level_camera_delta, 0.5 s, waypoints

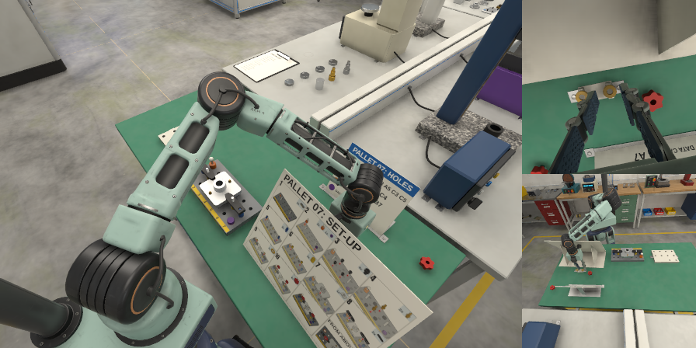R 216 746 358, 0 100 1, -65 -1 76, 38. Base. Camera 1655, -1 77 64, 100 2 0

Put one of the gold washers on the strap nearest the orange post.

R500518501500500500500 B500500500
